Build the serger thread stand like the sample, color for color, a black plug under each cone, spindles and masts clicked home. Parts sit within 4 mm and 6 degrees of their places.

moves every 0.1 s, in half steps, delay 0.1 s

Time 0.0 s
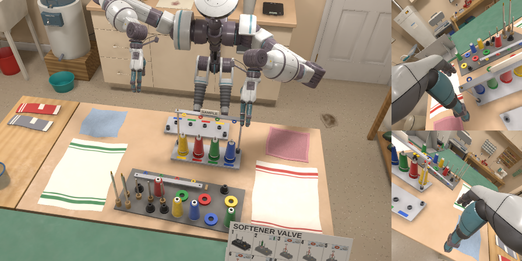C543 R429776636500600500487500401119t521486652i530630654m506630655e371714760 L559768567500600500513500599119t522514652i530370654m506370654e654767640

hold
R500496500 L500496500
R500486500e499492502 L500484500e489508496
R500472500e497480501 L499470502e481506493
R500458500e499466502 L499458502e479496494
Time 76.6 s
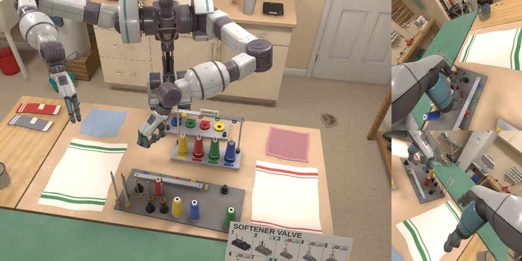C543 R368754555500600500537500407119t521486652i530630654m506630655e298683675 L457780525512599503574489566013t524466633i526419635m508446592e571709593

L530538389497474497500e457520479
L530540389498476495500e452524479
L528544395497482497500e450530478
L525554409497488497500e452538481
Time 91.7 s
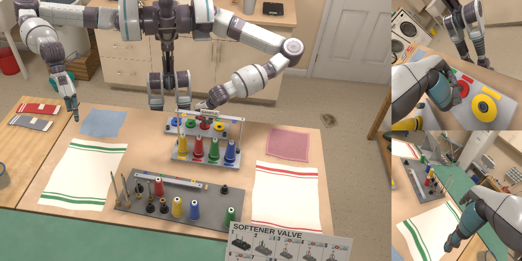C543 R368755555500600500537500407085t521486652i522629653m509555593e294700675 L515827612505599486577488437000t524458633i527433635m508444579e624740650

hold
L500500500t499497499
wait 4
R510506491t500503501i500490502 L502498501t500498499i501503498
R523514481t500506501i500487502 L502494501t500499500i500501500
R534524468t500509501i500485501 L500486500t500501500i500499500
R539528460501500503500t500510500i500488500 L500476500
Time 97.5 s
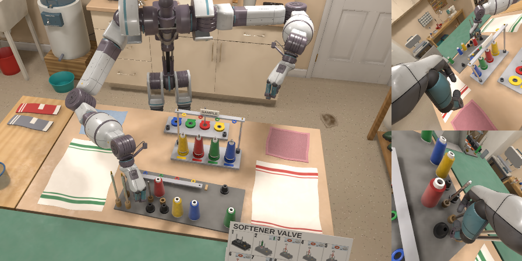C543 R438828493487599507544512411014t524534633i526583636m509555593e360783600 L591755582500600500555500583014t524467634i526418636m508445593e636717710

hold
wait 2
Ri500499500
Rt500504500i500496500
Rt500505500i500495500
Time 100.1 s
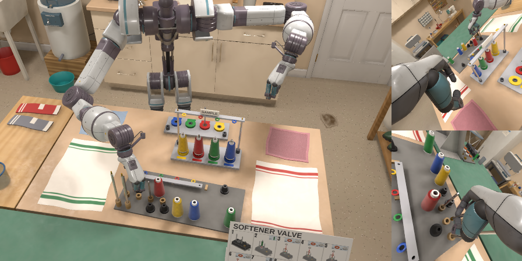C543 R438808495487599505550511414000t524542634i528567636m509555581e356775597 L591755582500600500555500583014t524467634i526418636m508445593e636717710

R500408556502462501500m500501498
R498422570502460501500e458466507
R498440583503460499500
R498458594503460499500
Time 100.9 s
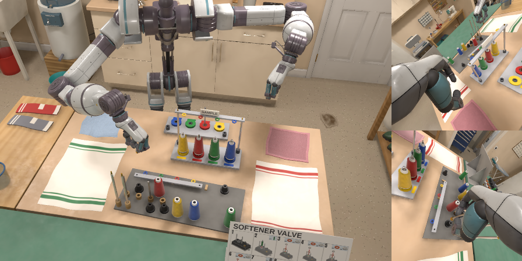C543 R437785528486599497588511454000t524542634i528567636m509556579e338769606 L591755582500600500555500583014t524467634i526418636m508445593e636717710

R508506604502460501500
R513508604503460499500
R517512604503460499500
R520516602504460500500
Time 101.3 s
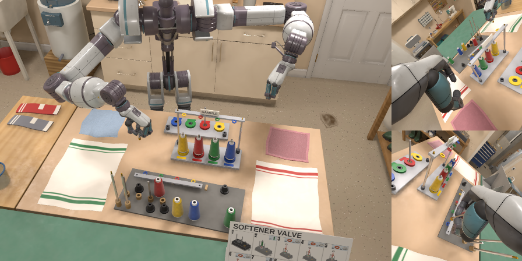C543 R439786549487599493597512481000t524542634i528567636m509556579e332769613 L591755582500600500555500583014t524467634i526418636m508445593e636717710

R527518601504458501500
R532520599502458501500
R538522594503460499500
R543526592503460499500
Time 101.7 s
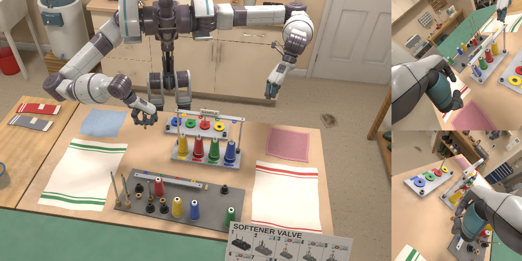C543 R445790569489599489599513510000t524542634i528567636m509556579e331772615 L591755582500600500555500583014t524467634i526418636m508445593e636717710

R548528592503460499500
R549530588502460501500
R553530583502460501500
R557532580502460501500
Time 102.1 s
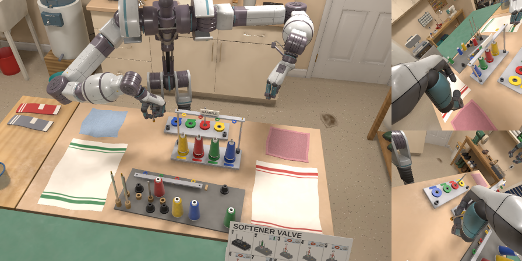C543 R454796587492599487592513537000t524542633i528567636m509556579e338778613 L591755582500600500555500583014t524467634i526418636m508445593e636717710

R557534578503460499500
R556536576503460499500
R557542578502462501500
R558550581500464500500
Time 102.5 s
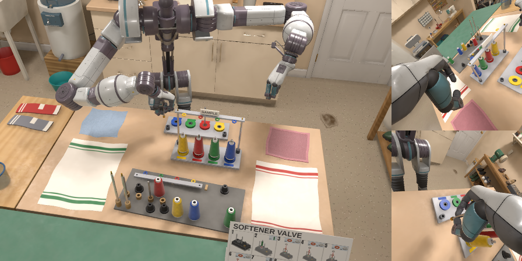C543 R465802601495599486580512559000t524542633i528567636m509556579e346784610 L591755582500600500555500583014t524467634i526418636m508445593e636717710

R554560575501472498500
R544572562501480498500
R529568541500488500500
R514552520
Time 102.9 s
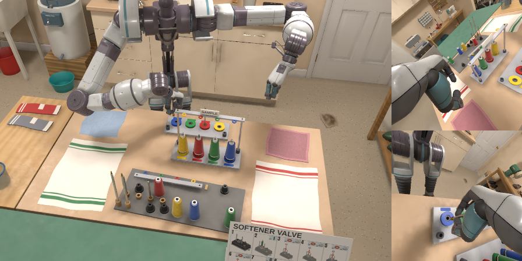C543 R477817618498599485564513575000t524542633i528567636m509556579e359796611 L591755582500600500555500583014t524467634i526418636m508445593e636717710

R503530503
hold
hold
hold
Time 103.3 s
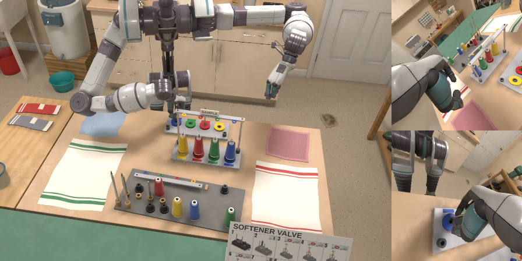C543 R478822619498599485564513576000t524542634i528567636m509556579e359797613 L591755582500600500555500583014t524467634i526418636m508445593e636717710

R501500498
R500504494
R502508490503500499500
R501506492
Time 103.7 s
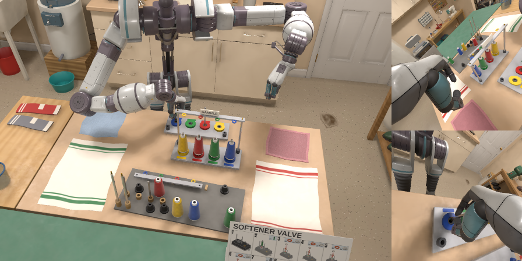C543 R478823618499599485564513576000t524542634i528567636m509556579e359797613 L591755582500600500555500583014t524467634i526418636m508445593e636717710

R500502496
hold
R500500500
hold
R500502500497500501500
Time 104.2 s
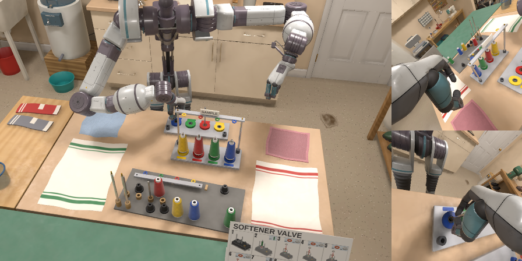C543 R478823617499599486564512576000t524542634i528567636m509556579e358797613 L591755582500600500555500583014t524467634i526418636m508445593e636717710

R500502500
R500506500
R500508500
R500510500
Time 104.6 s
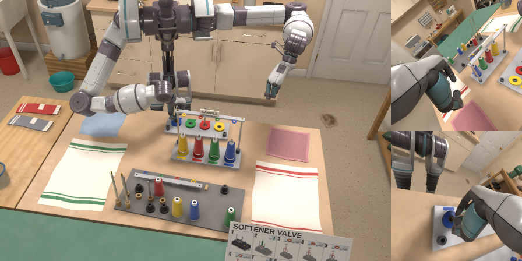C543 R478824617498599485564513576000t524542634i528567636m509556579e358797613 L591755582500600500555500583014t524467634i526418636m508445593e636717710

R500510500
hold
hold
Rt501507497i500496498
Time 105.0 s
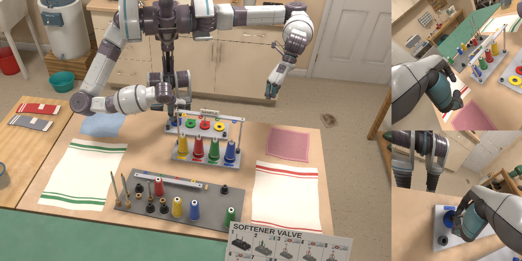C543 R478826617498599485564513576000t524542634i528567636m509556579e358798614 L591755582500600500555500583014t524467634i526418636m508445593e636717710

hold
R500502500
R500512500
R500524500t501506497i500497498
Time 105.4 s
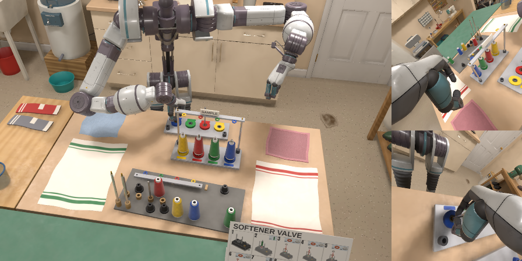C543 R478826617499599485564513576000t524542633i527567636m509556579e358798614 L591755582500600500555500583014t524467634i526418636m508445593e636717710

R500532500t501505497
R498534499t501505498i500498499
R497532501i501497499
R497524501t501505499
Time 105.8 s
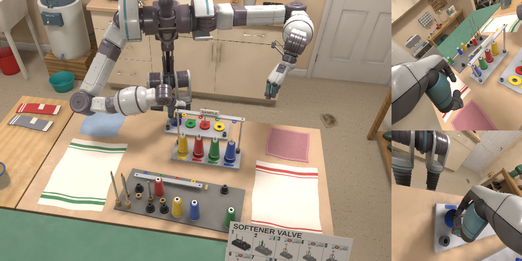C543 R478829617498599484564513576000t524542633i528567635m509556579e358798615 L591755582500600500555500583014t524467634i526418636m508445593e636717710

R497510501
R498496499
R498488499
R500480500
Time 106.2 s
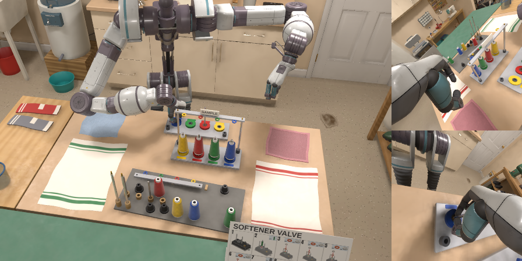C543 R478829617498599484563514576000t524542633i528567635m509556579e358798614 L591755582500600500555500583014t524467634i526418636m508445593e636717710

R499484502
hold
Rt500505498i500495497
hold
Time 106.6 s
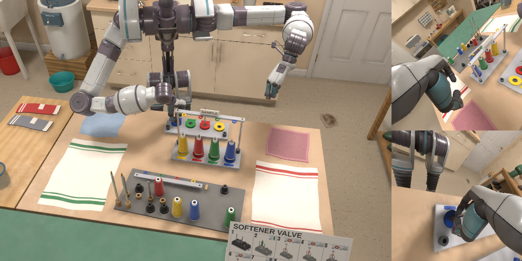C543 R478827617498599485564513576000t524543634i528567636m509556579e358798614 L591755582500600500555500583014t524467634i526418636m508445593e636717710

Rt501504498i501496498
Rt501501499i501499499
R500496500t501499500i501500500
Rt500499500i500501500
Rt500499500i500501500
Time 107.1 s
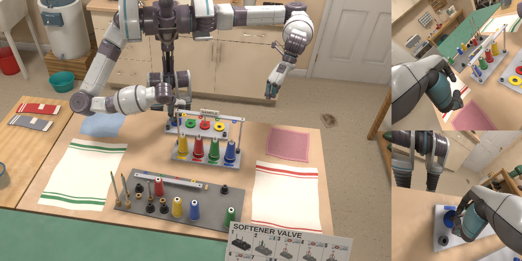C543 R478826617499599485564513576000t524542634i528568636m509556579e358798614 L591755582500600500555500583014t524467634i526418636m508445593e636717710

Rt500499500i500501500
Rt500497500i499503500
Rt500494499i499508499m500499504
Rt500491499i498512499m500499508
Ri498511500m500498509
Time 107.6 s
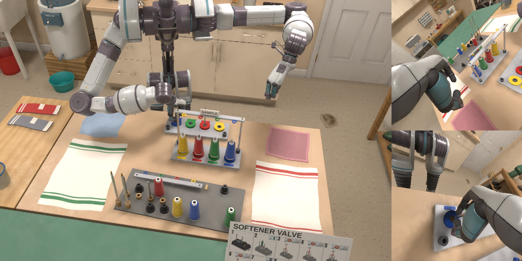C543 R478826617498599485564513576009t524536633i527576635m509554583e358798614 L591755582500600500555500583014t524467634i526418636m508445593e636717710

Rm500500508
Rt500500501m500500506
R500498500
R500486500t500502500m500500502
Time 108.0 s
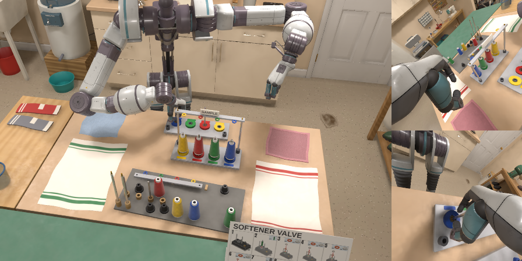C543 R478826617498599485564513576015t524532633i526583636m509554591e358798614 L591755582500600500555500583014t524467634i526418636m508445593e636717710

R500468500
R500448500
R500432500
R500412500
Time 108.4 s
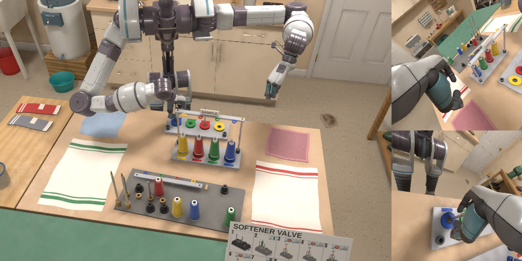C543 R478818617499599485564513576014t524534633i526583636m509554592e359796611 L591755582500600500555500583014t524467634i526418636m508445593e636717710

R499396497
R495390491m500500501
R483396483502504501500
R461420457502510501500
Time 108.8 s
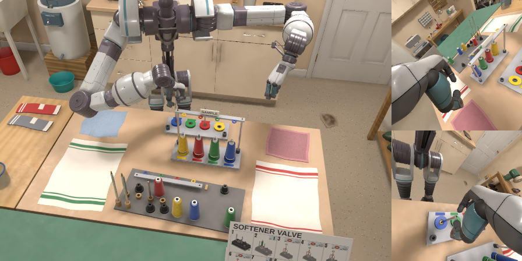C543 R477797616499599484564513576014t524534633i526583636m509554593e363788602 L591755582500600500555500583014t524467634i526418636m508445593e636717710

R440446434502518501500
R424470419502526501500
R420482415499532502500
R420494413499536502500
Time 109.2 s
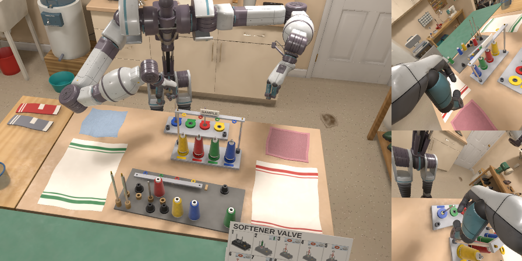C543 R462786601496599486576512564014t524534633i526583636m509554593e348777604 L591755582500600500555500583014t524467634i526418636m508445593e636717710

R426498411499536502500
R431502408500536500500
R435504403498536499500
R439508399497536501500
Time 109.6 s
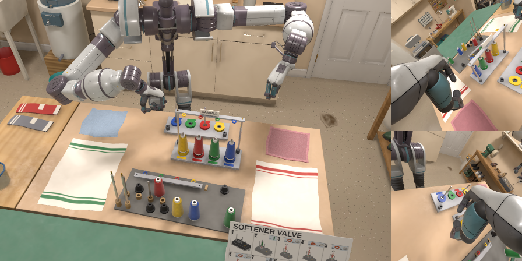C543 R449786584493599488589512545014t524534633i526583636m509554593e336772610 L591755582500600500555500583014t524467634i526418636m508445593e636717710

R446510397499536502500
R453512396499536502500
R459514391497536501500
R464516389497534501500
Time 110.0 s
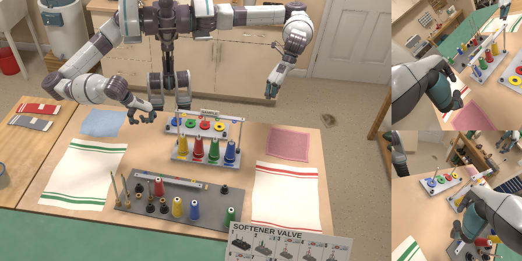C543 R438788563490599490597512521014t524534633i526583636m509554593e330769615 L591755582500600500555500583014t524467634i526418636m508445593e636717710

R467516388497534501500
R471516388498536499500
R474516387498536499500
R478518386497536501500
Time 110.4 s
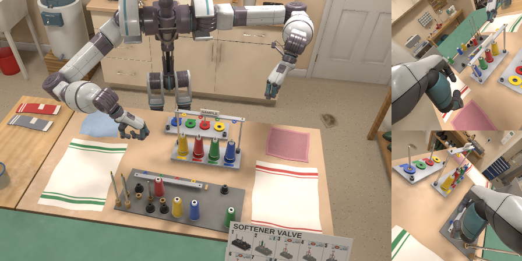C543 R430791537488599494599512492014t524534633i526583636m509554593e333769612 L591755582500600500555500583014t524467634i526418636m508445593e636717710

R481520385497536501500
R484520386497534501500
R486520387497532501500
R490520389497526501500
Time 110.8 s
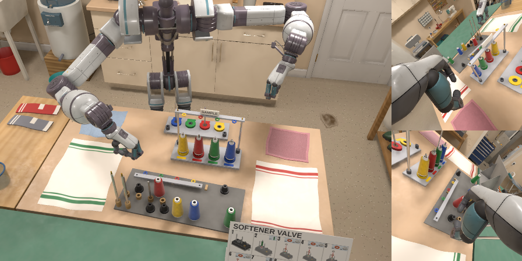C543 R426795514486599497594512468014t524534633i526583636m509554593e341770604 L591755582500600500555500583014t524467634i526418636m508445593e636717710

R492520396497518501500
R495516421497510501500
R499510448
R501506477
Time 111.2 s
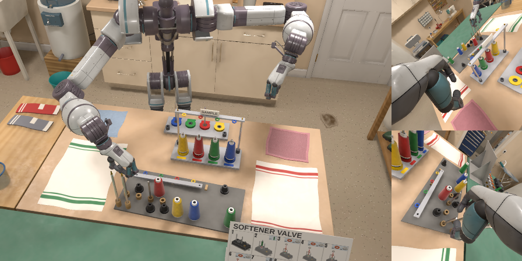C543 R424798497486599499591512460014t524534633i526583636m509554593e349769597 L591755581500600500555500583014t524467634i526418636m508445593e636717710

hold
R502500501497500501500
hold
hold
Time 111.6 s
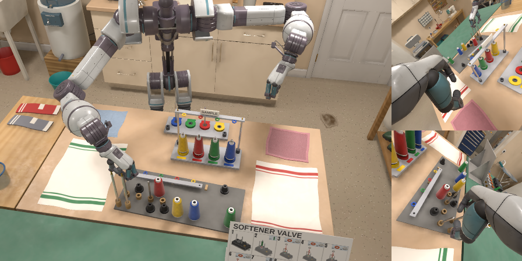C543 R424798496486599497591512460014t524534633i526583636m509554593e350769597 L591755582500600500555500583014t524467634i526418636m508445593e636717710

R503512499
R502526501
R502552501
R502572501497500501500
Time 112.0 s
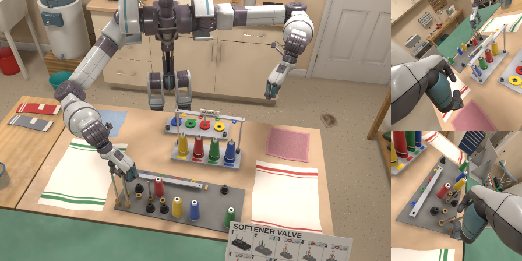C543 R425802496485599497591512460014t524534633i526583636m509554593e350770597 L591755582500600500555500583014t524467634i526418636m508445593e636717710

R504592501
R502594501e504530517
R500586500
R500570500
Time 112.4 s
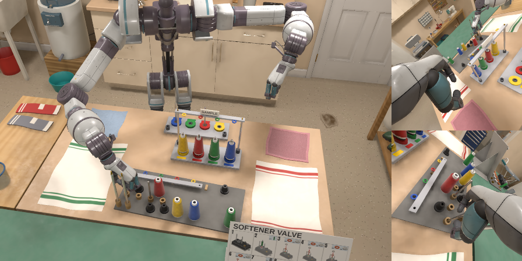C543 R425820496485599497591513460014t524534633i526583636m509554593e351776601 L591755582500600500555500583014t524467634i526418636m508445593e636717710

R499550502
R499530502
R500512500
R500506500
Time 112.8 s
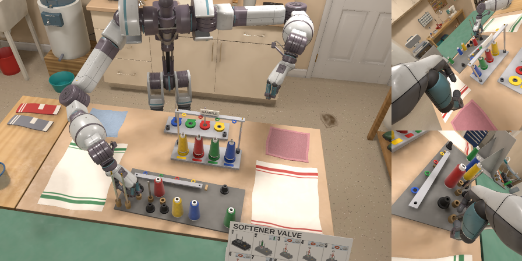C543 R425829496485599496591512460014t524534633i526583636m509554593e352780602 L591755582500600500555500583014t524467634i526418636m508445593e636717710

hold
hold
Rt500503500i500496500
Rt501504500i501495500
Ri501494500
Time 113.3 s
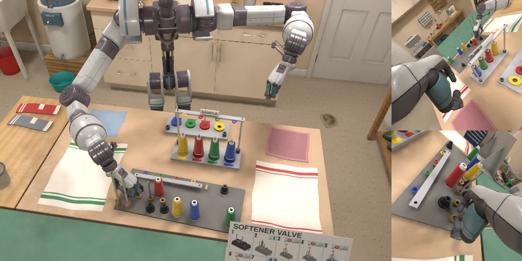C543 R425829496485599496591512460010t524536633i526580636m509554593e352780603 L591755582500600500555500583014t524467634i526418636m508445593e636717710

Rt500503500i501495500
Ri501495500
Ri501495500
Rt500497500i500495500
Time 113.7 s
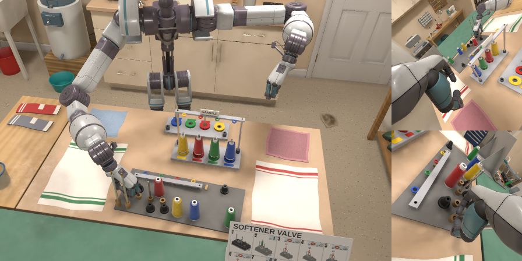C543 R425829496485599496591512460005t524539633i527574636m509554593e352780603 L591755582500600500555500583014t524467634i526418636m508445593e636717710

Ri500495500
Ri500495500
Ri501495500
Rt500503500i500498499m500500499
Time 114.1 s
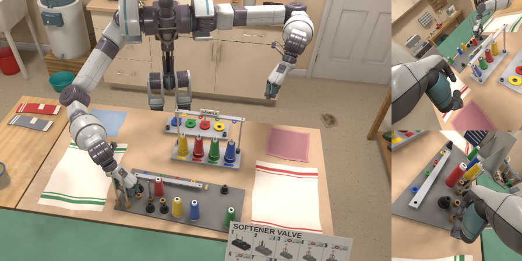C543 R425829496485599496591512460004t524536633i527567636m509554593e352780603 L591755582500600500555500583014t524467634i526418636m508445593e636717710

Rt500502500i500498500m500501500
Rt500505500
Rt500506500
Rt500503500
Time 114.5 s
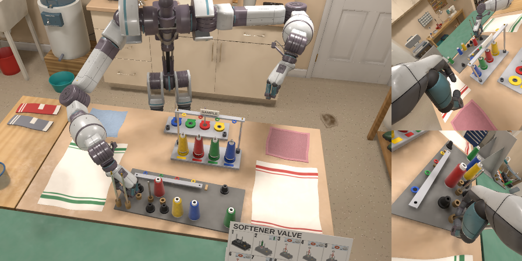C543 R425829496485599496591512460001t524539633i528566636m509555593e352780603 L591755582500600500555500583014t524467634i526418636m508445593e636717710

Rt500502499i500497498m500500499
Rt500504498i501495497m500500496
Rt501506497i502494496
R500492500i501494497m500500496
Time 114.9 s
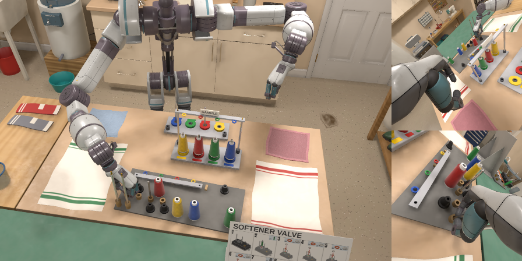C543 R425829496485599496591512460000t524541633i528565636m509555590e352780603 L591755582500600500555500583014t524467634i526418636m508445593e636717710

R500478500t501507498m500500496
R500454504i501494497m500500496
R502434512m500500496
R507420531
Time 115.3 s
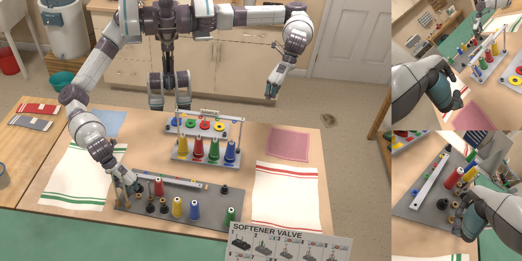C543 R425823496485599496591512460000t524541634i528566636m509555586e351779602 L591755581500600500555500583014t524467634i526418636m508445593e636717710

R515416555502496501500t501506497i501493496m500500496
R519418576503492499500
R521424588503490499500m500500496
R523432595503490499500e458480524
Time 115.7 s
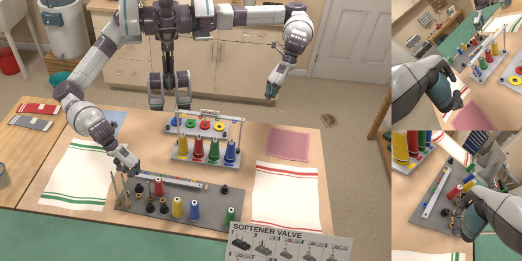C543 R429805511485599495592512464000t524541633i528565636m509555581e343774605 L591755582500600500555500583014t524467634i526418636m508445593e636717710

R523438599502488501500
R525442600503488499500
R528448603503486499500
R533448603503486499500
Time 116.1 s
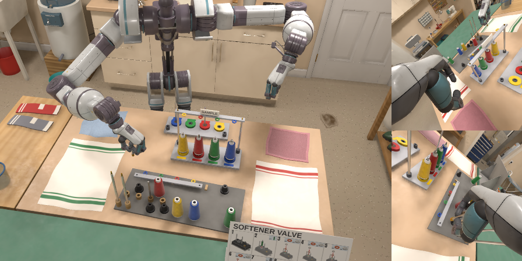C543 R433794529485599494595512470000t524541633i528565636m509555579e337771609 L591755582500600500555500583014t524467634i526418636m508445593e636717710

R535450602503486499500
R540452602503486499500
R543454603504486500500
R549458601504488500500
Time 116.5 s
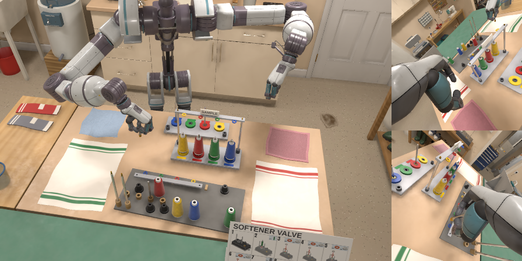C543 R441782553486599492597512481000t524541633i528565636m509555579e333769611 L591755582500600500555500583014t524467634i526418636m508445593e636717710

R554462598503488499500
R561468597503486499500
R565472597502486501500
R573476593502486501500
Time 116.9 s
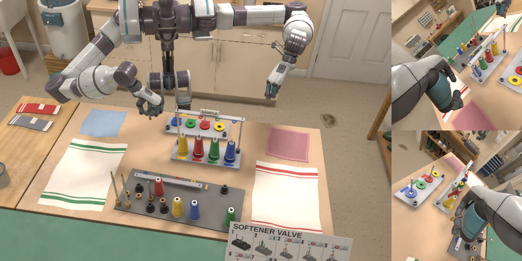C543 R451776570487599492599512489000t524541633i528565636m509555579e336769609 L591755582500600500555500583014t524467634i526418636m508445593e636717710

R579482589503486499500
R583488584503486499500
R586494581503488499500
R588504577503488499500
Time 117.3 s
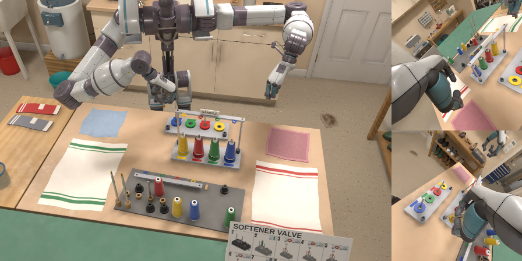C543 R470773590487599491599513499000t524541633i528565636m509555579e353772597 L591755582500600500555500583014t524467634i526418636m508445593e636717710

R589516576503486499500
R583536573503486499500
R575556566501488498500
R562578555501488498500
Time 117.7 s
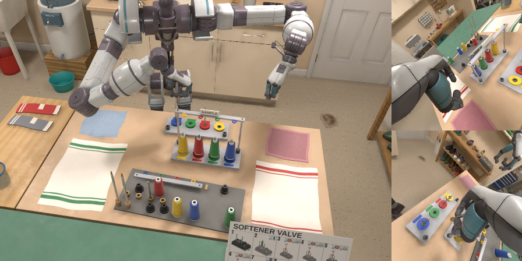C543 R485778604488599490599513507000t524541633i528565636m509555579e367777592 L591755582500600500555500583014t524467634i526418636m508445593e636717710

R550594543501486498500
R537604532501488498500
R524610522501490498500
R516614515501492498500t502507497i500495497m500501499
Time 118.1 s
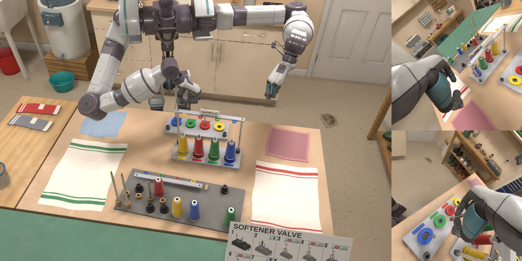C543 R495798612489599490598513516000t524541633i528565636m509555579e375788596 L591755582500600500555500583014t524467634i526418636m508445593e636717710

R510614508499494497500
R503596503
R498568499
R498540499
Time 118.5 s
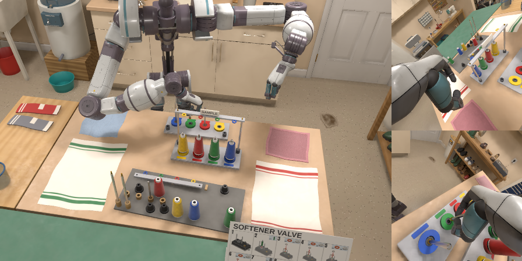C543 R497819614490599489597512519000t525541633i528565636m509556578e371797606 L591755582500600500555500583014t524467634i526418636m508445593e636717710

R500518500500500500500
hold
hold
hold
R501502496
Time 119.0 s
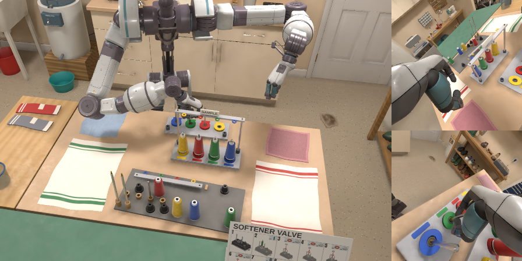C543 R497822614490599489597512519000t525541633i528565636m509556578e370799608 L591755582500600500555500583014t524467634i526418636m508445593e636717710

R502504494499500497500
R501506496
R501508498
R500508500
